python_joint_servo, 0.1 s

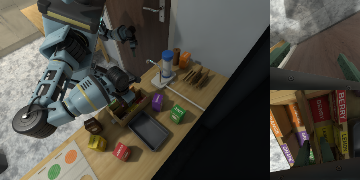R joints 135 102 -110 140 -97 87 -4, 297 -417 825, 1 0 -100, 67 -74 0, 24. L joints 23 28 -17 128 24 -108 31, 319 252 631, 0 0 -100, 0 100 0, 110. Torso joints 338. Base. Camera 412 -752 1399, -11 58 -81, 99 -3 -15
right.servo_j([2.358, 1.786, -1.920, 2.438, -1.698, 1.525, -0.067])
right.gripper.move(0.024)
left.servo_j([0.394, 0.482, -0.305, 2.235, 0.421, -1.888, 0.549])
left.gripper.move(0.110)
torso.move(0.338)
base.move(0.000, 0.000, 0.000)

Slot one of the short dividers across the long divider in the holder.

right.servo_j([2.366, 1.788, -1.899, 2.441, -1.678, 1.545, -0.068])
